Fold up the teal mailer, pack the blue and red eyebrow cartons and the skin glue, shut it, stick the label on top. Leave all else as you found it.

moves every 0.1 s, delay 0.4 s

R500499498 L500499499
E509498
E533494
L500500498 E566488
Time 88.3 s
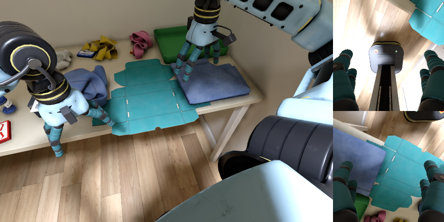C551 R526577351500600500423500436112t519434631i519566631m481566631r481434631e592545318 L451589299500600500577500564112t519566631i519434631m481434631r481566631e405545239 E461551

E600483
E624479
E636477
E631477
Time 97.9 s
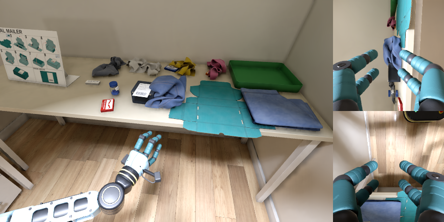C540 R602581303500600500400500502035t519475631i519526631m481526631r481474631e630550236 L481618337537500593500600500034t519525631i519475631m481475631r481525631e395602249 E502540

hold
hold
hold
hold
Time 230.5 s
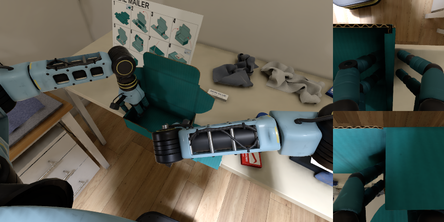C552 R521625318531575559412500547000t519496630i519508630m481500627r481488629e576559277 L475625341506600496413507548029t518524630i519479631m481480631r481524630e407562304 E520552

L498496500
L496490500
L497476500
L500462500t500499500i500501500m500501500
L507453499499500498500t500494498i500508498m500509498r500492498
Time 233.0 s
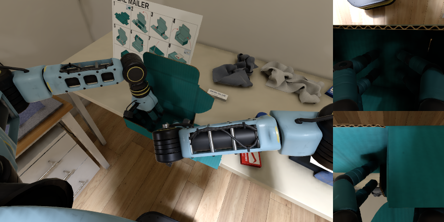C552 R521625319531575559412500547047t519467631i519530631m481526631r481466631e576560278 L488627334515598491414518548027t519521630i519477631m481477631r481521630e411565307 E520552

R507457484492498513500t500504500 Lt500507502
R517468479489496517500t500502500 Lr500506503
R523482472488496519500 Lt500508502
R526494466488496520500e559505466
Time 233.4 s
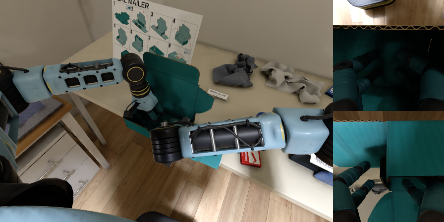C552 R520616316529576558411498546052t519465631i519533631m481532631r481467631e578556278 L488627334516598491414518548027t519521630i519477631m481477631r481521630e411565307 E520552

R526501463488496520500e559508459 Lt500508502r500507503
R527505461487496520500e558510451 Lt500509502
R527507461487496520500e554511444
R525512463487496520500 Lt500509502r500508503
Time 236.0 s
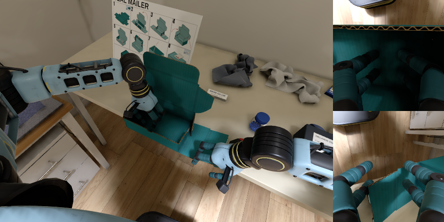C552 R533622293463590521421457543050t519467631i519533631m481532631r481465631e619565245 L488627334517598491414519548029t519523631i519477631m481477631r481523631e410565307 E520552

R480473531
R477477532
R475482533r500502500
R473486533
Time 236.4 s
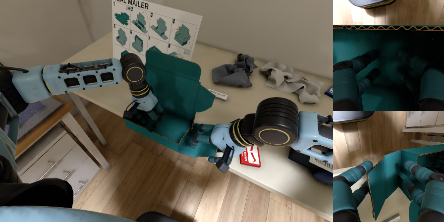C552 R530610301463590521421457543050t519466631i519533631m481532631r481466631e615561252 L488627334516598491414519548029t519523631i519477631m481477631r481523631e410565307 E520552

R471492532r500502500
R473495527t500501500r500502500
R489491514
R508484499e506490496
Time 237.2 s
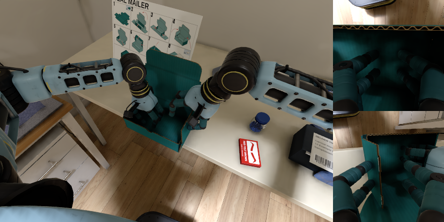C552 R516599319463591520420458543050t519467631i519533631m481532631r481468631e601557266 L488627334517598491414519548029t519522631i519477631m481477631r481523631e411565307 E520552

R542508474508500516500t500506498i500491498m500491498r500510498
R542522477509499517500t500520494i500472490m500472490r500531490
R540532481509499518500t500503500i500497500m500496500r500504500
R539536483508499517500t500496502i500507502m500507502 Lr500509503
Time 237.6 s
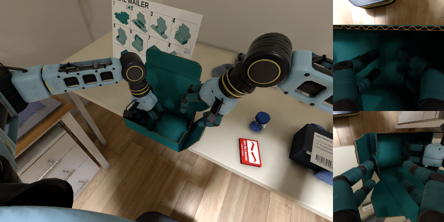C552 R526589313460589523422453542042t519471631i519529631m481529631r481468631e613554256 L488626334517598491414519548029t519523631i519477631m481477631r481523631e410565307 E520552

R539537484508500515500m500514504
R537534485507501512500
R526525490504501508500i500503501
hold
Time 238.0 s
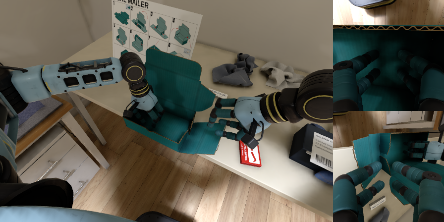C552 R540596306442575532434434536020t519479629i519515628m481515628r481483629e625563231 L488626334517598491414519548029t519523631i519477631m481477631r481523631e410565307 E520552

hold
hold
hold
hold
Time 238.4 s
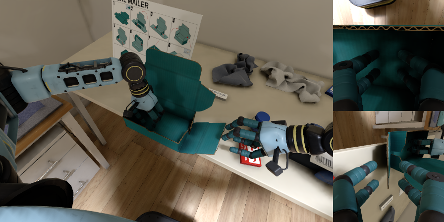C552 R551606301433564537444423531035t519474631i519526631m481526631r481474631e627565216 L488626334517598491414519548030t519523631i519477631m481477631r481524631e410565307 E520552

hold
R498500502
hold
R498501502
R498501502 Lt500511503
hold
Lr500508502
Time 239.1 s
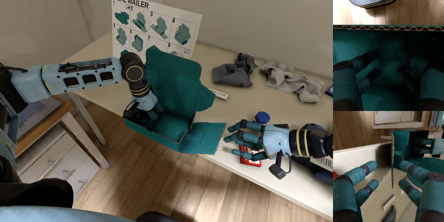C552 R551606301433564537444423531036t519474631i519526631m481526631r481474631e627565216 L488626334517598491414519548030t519523631i519477631m481477631r481523631e410565307 E520552

Lt500511502r500508502
R499502501
R502514500e500499498
R504527498
R503535499
R499534500
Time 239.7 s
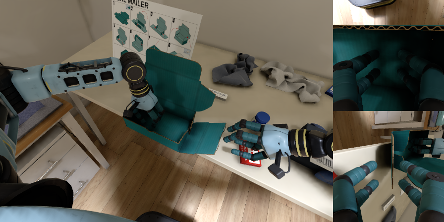C552 R551606301433564537444423531036t519474631i519526631m481526631r481474631e627565216 L488626334516598491414519548029t519523631i519477631m481477631r481523631e410565307 E520552

R494524504
R489512506t500496500i500504500m500504500r500496500
R483496511498500496500
R477485513497500493500
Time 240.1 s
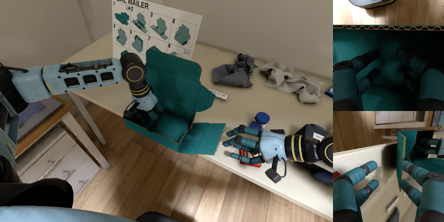C552 R552615301432564537444423531036t519474631i519526631m481526631r481474631e627568216 L488626334516598491414519548029t519523631i519477631m481477631r481523631e410565307 E520552

R473478515495500490500
R472478516494500489500
R471481517494500490500i500501500
R470485517495500491500 Lt500511501
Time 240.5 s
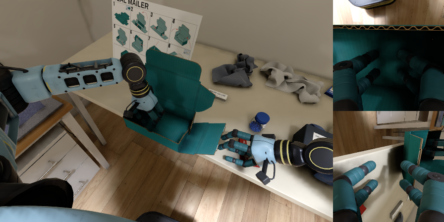C552 R549619303433565536443424531042t519471631i519529631m481529631r481471631e626570222 L488626334516598491414519548030t519523631i519477631m481477631r481523631e410565307 E520552

R470489517i500501500e485497539 Lr500507501
R471492516e485496534
R472495515
R472498515
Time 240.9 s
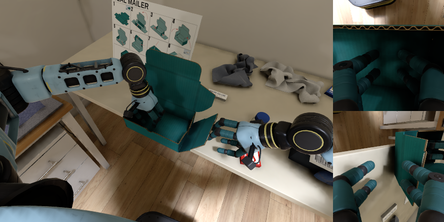C552 R540612308442575531434434536043t519470631i519530631m481530631r481470631e622569236 L488626334516598491414519548030t519523631i519477631m481477631r481523631e410565307 E520552

R473502515 Lr500508503
R475505514i500502500 Lt500511503
R482505510
hold
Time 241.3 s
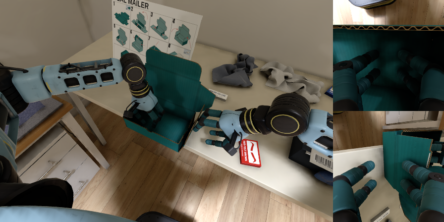C552 R530609313444578530432437537043t519470631i519529631m481530631r481470631e617568247 L488627334516598491414519548029t519523630i519477631m481477631r481523630e410565307 E520552

hold
Ri500504501m500503501
hold
Rm500503501
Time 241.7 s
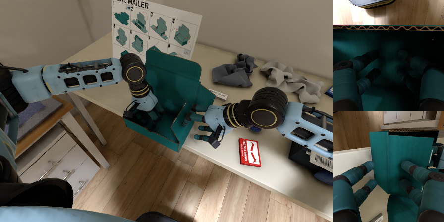C552 R523610316444578530432437537042t519470631i519528631m481528631r481470631e612570252 L488626334516598491414519548030t519523631i519477631m481477631r481523631e410565307 E520552

Lr500507503
Ri500504500m500503500
R496504503500500499500
R490510506499500498500m500503500
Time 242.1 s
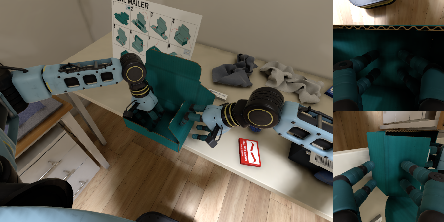C552 R523610317444577530432437537043t519470631i519529631m481529631r481470631e612570252 L488626334516598491414519548030t519523631i519477631m481477631r481523631e410565307 E520552

R487516507498500496500
R488520507496500493500i500502501 Lr500507502
R492521505495500490500t500505500i500489500m500491500r500505500
R496518503493500487500m500490500
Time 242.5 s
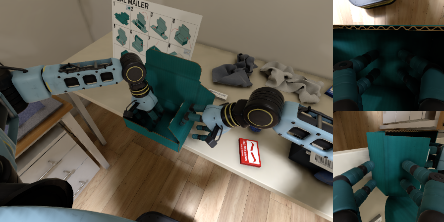C552 R522611317444577530432437537044t519470631i519531631m481530631r481470631e612570253 L488626334516598491414519548030t519523631i519477631m481477631r481523631e410565307 E520552

R498515502492500485500t500505500i500492500m500494500
R499511501491500483500t500505500i500503499m500504500r500505500
R499509501490500482500t500505500m500505500r500505500
R497507500489501481500t500501500i500500499m500499500r500502500
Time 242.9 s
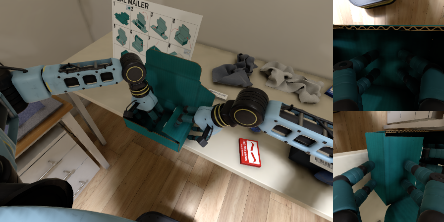C552 R519617319451583527427444539040t519473631i519529632m481528631r481472631e606571259 L488626334516598491414519548029t519523631i519477631m481477631r481523631e410565307 E520552

R496507499489501480500t500504499i500487498m500487498r500507498
R495509498489500479500m500487498r500506498
R496509497490500481500t500503499
R497505498493500486500
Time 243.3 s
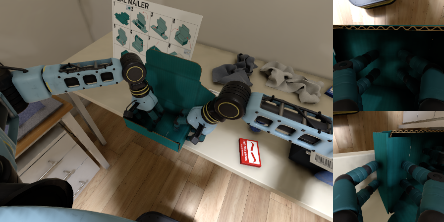C552 R519620319467593518418463544035t519479631i519530631m481530631r481478631e599567267 L488626334516598491414519548029t519523631i519477631m481477631r481523631e410565307 E520552

R499501499495500492500t500504499i500492499m500492499r500506499 Lr500508502
R501498499t500505499i500491498m500491498r500507498 Lt500512502
R502498499t500506499i500490498m500490498r500509498
R503497498t500506498i500489496m500489496r500509497
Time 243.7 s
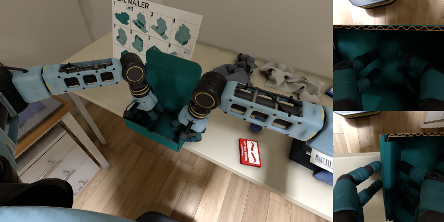C552 R519623317489599506413487547022t519482630i519520630m481520630r481483629e588564273 L488626334516598491414519548029t519523631i519477631m481477631r481523631e410565307 E520552

R503497498t500506498i500487496m500487496r500510497 Lr500509502
Rt500506498i500485494m500485494r500510496 Lt500513502
R502497499t500506498i500483494m500483494r500511496
R502497499i500481492m500482492r500511495
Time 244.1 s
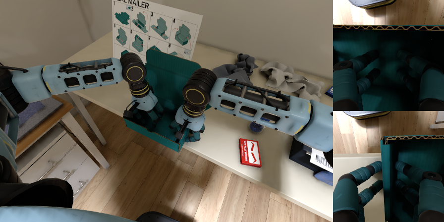C552 R519623317494600503412493548017t519485630i519518630m481518630r481485629e587563274 L488626334517598491414519548028t519522631i519477631m481477631r481522631e411565307 E520552

Rt500507497i500480491m500480491r500512494 Lr500510503
Ri500479491m500479491r500514494 Lt500514503
Rt500508496i500478490m500478490r500515493
Rt500509496i500477489r500516492 Lr500511503
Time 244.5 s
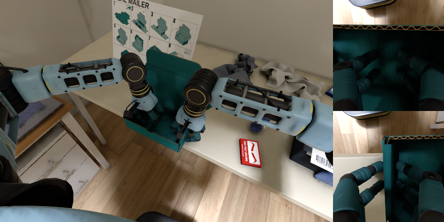C552 R519623317494600503412493548016t519487629i519518630m481518630r481487629e587563274 L488626334516598491414519548028t519522631i519477631m481477631r481522631e411565307 E520552

Ri500476488m500476489r500517492
Rt500510496i500475488m500475488r500518491 Lt500515502
Rt500510496r500518491
Rt500512495i500480490m500480490r500520489
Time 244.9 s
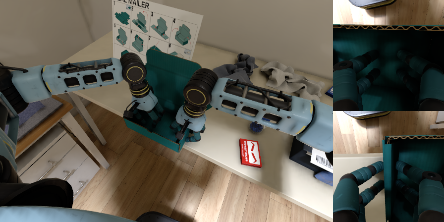C552 R519623316494600503412493548015t519487629i519518630m481518630r481487629e587563273 L489626334517598491414519548028t519522631i519477631m481477631r481522631e411565307 E520552

Rt500512495i500479490r500521489 Lr500511502
Rt500513495i500478489m500478489r500522488
R500500500500500500500t500513494i500476487m500477487r500523487
Rt500514493i500475485m500476486r500524486
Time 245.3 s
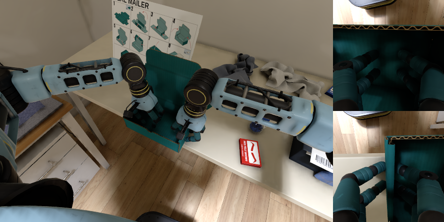C552 R520623316494600503412493548004t519490628i519510628m481510628r481490628e587563274 L488626334517598491414519548030t519523631i519477631m481477631r481523631e410565307 E520552

Rm500475485r500525485
Rt500515492i500473483m500474484r500526484
Rt500516492m500473483r500527483 Lt500513503
Rt500516491i500471481m500472482r500527482
Rt500517491m500471481r500528481 Lr500510503
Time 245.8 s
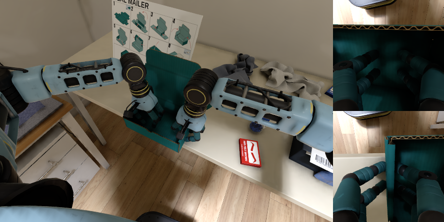C552 R520623317494600503412493548003t519491628i519510628m481510629r481491628e587563274 L488626334517598491414519548030t519524631i519477631m481477631r481523631e410565307 E520552

Rt500518490i500470479m500470480r500529480
Ri500469479m500469479r500530479 L498513500499500498500
Rt500511494i500480489m500480489r500520489
Rt500502499i500496498m500496498r500504498 Lt500513502
Rt500498500i500502500m500502500r500498500
Rt500496500i500504500m500504500r500496500 Lr500510502
hold
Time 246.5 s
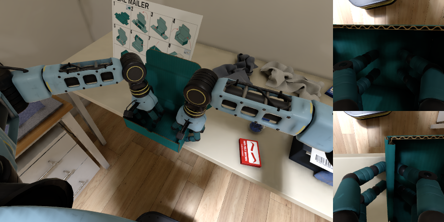C552 R520623317494600503412493548003t519491628i519510628m481510629r481491628e587563274 L488626334517598491414519548030t519523631i519477631m481477631r481523631e410565307 E520552

R499501501
R499500502501500502500
R499499503503500505500t500498501i500501501m500501501r500498501 Lt500512502
R499498503505500509500t500496502i500503502m500503502r500496502
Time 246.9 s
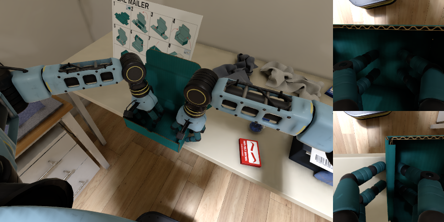C552 R520622317494600503412493548011t519487628i519514629m481514629r481488629e587563274 L488626334517598491414519548030t519523631i519477631m481477631r481523631e410565307 E520552

R499498503507500512500t500495502i500504502m500504502r500495502
R499501503r500495501
R497506502499500499500t500497501i500503501m500503501
R496508501495500491500t500503501i500496501m500496501r500503501
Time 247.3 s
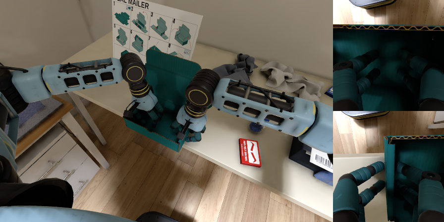C552 R519622317489599506413488547015t519485629i519516630m481516630r481485629e589564273 L488626334517598491414519548030t519523631i519477631m481477631r481523631e410565307 E520552

R496505500494500489500i500496500m500496500
R499501500495500491500t500505500i500495500m500495500
R501499500t500500499i500495500m500494500r500499500
R502498500t500499500i500495500r500499500
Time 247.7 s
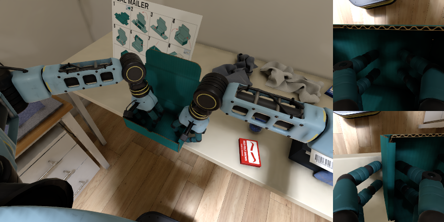C552 R519623318486599508413484547021t519481631i519518631m481518631r481482631e590565272 L488626334517598491414519548030t519524631i519477631m481477631r481523631e410565307 E520552

R502498500t500499500i500495500m500495500 Lt500511502
R502498499i500495500m500494500
R502498500t500504499i500495498m500494498r500506498
R501498500t500516493i500476487m500476486r500525488
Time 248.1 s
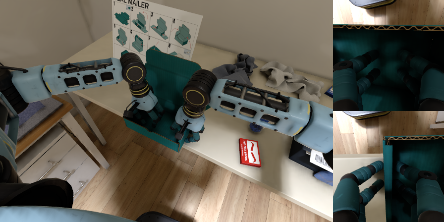C552 R519623317494600503412493548012t519484631i519512631m481512631r481483631e586564274 L488626334517598491414519548030t519524631i519477631m481477631r481523631e410565307 E520552

Rt500527485i500462471m500461470r500539474 Lr500510502
Rt500527482i500458462m500457461r500540468
Rt500525484i500458463m500458462
Rr500538469
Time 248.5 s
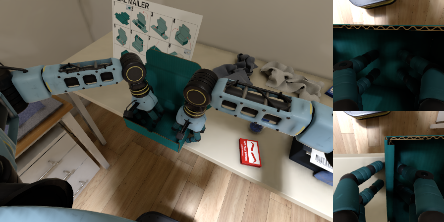C552 R520623317494600504412493548005t519488630i519510631m481510632r481489630e587564274 L489626334517598491414519548029t519523631i519477631m481477631r481523631e410565307 E520552

hold
Rt500524486i500460466m500459465r500537471
R501500500t500519490i500465474m500465474r500531479
R501503500t500513494i500472482m500472482r500524486 Lt500512503r500511503
R501506500t500509496i500478487m500477486r500519490
R501509500t500507497i500481490m500480489r500515493
R501511500t500506498i500483491m500483491r500513494
R501513500t500504499i500485492m500484492r500511495 Lr500511502
R501514500i500486493m500486493r500510496
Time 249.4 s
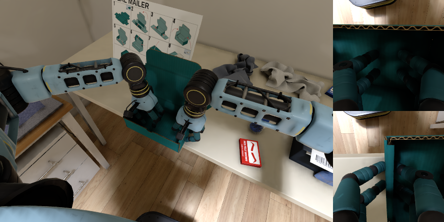C552 R520623317494600504412493548003t519490629i519509631m481509631r481490629e587564274 L488626334517598491414519548029t519523631i519477631m481477631r481523631e411565307 E520552

Ri500487494r500509497
Rt500504499i500488495m500487494r500508497
Ri500489495m500488495
Rt500503499
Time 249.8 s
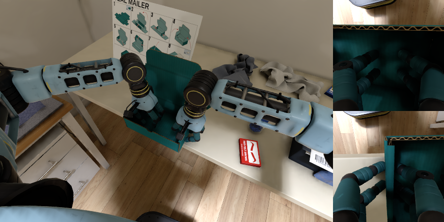C552 R520624317494600504412492548004t519489629i519509630m481509631r481489629e587565274 L489627334517598491414519548030t519523631i519477631m481477631r481523631e411565308 E520552

Ri500489496r500508498
Rm500489496
Ri500490496r500507498
R500501501500500500500r500508497
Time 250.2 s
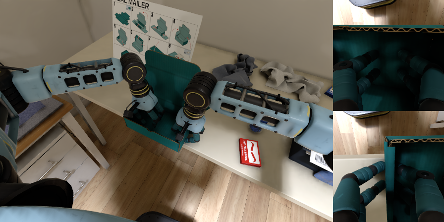C552 R520625317494600504412492548005t519489629i519509630m481509630r481489629e587565274 L489626334517598491414519548030t519523631i519477631m481477631r481523631e411565307 E520552

Rm500489495
hold
R500501501 Lt499512502
hold
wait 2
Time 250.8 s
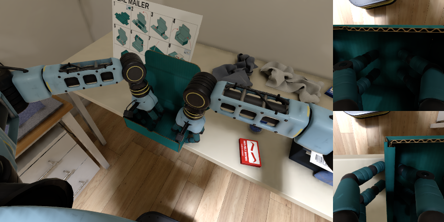C552 R519625317494600504412492548006t519488630i519510630m481510631r481488630e587565274 L488626334517598491414519548030t519523631i519477631m481477631r481523631e410565307 E520552

hold
Rt500503499i500492496m500491496r500507497
Rt500501500i500497499m500497499r500503499
Rt500499500i500501500m500501500r500499500
Rt500497500i500503500m500503500r500497500
Rt500495500i500505500m500505500r500495500
Rt500490501i500512500m500513500r500490501 Lt500511503
Rt500493501m500511500r500492501
R499500501t500495501
Rm500503500r500497501
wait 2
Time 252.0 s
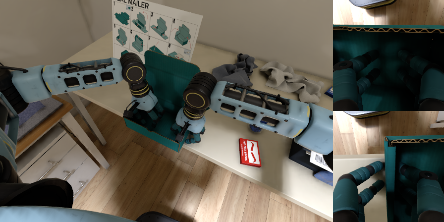C552 R519625317494600504412492548022t519480630i519518631m481519631r481481630e587565274 L488626334517598491414519548030t519523631i519477631m481477631r481523631e410565307 E520552

R501498500 Lt499511502
R502493499499500500500
R502479499
R501465499t500495500i500505500m500505500r500495500
R500463499t500492500i500508500m500508500r500492500
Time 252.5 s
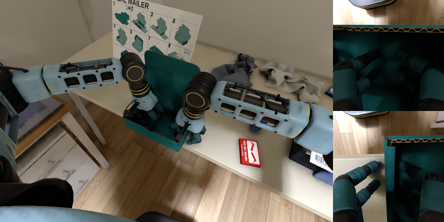C552 R519625317494600504412492548030t519477631i519523631m481523631r481477631e587565274 L488626334516598490414519548029t519523631i519477631m481477631r481523631e410565307 E520552

R500468499
R500475499501498500500
R501479498502495500500 Lt500511502
R504481496505490499500
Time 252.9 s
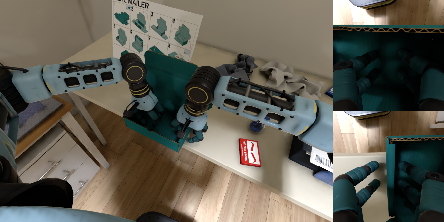C552 R520617316493600504412492548035t519474631i519526631m481526631r481475631e588561274 L488626334517598491414519548030t519523631i519477631m481477631r481523631e410565307 E520552

R508484494508484499500
R513488492510480499500 Lr500511502
R516492491511478500500
R518495490511478500500e530497481
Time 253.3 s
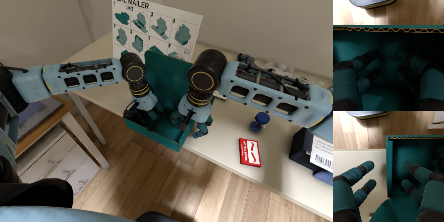C552 R520608316493600506411491545045t519469631i519531631m481531631r481469631e590558273 L488626334517598491414519548030t519523631i519477631m481477631r481523631e410565307 E520552

R519498490511478500500e530497479
R519499490511478500500
R519500490511478500500
R520501492511478500500
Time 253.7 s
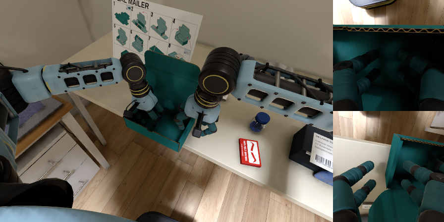C552 R525604313491598516403488522046t519469631i519531631m481531631r481469631e598556269 L488626334517598491414519548030t519523631i519477631m481477631r481523631e410565307 E520552

R521501495511478499500
R521502500511478499500
R521502504511478499500
R519502508511478500500 Lt500510502
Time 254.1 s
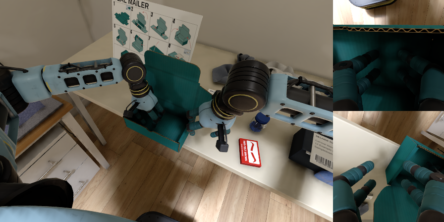C552 R531603309485595527401486494046t519469631i519531631m481531631r481469631e609556260 L488626334517598491414519548030t519523631i519477631m481477631r481523631e410565307 E520552

R517502512512478500500
R515502516512478500500
R514503518512479500500
R513503519512479500500 Lr500510502
